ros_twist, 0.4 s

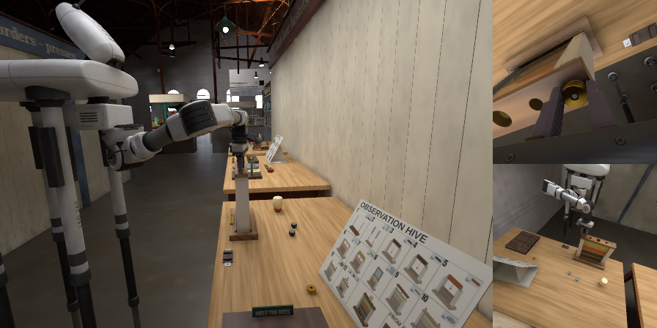R 652 188 326, 0 11 -99, -26 -96 -10, 27. Base. Camera 635 -913 560, 4 98 -19, 100 -4 -3

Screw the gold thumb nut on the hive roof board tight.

twist: {linear: {x: -0.001, y: 0.000, z: -0.003}, angular: {x: 0.00, y: 0.22, z: -1.97}}
gripper: {position: 0.000}
cmd_vel: {linear: {x: 0.000, y: 0.000}, angular: {z: 0.000}}
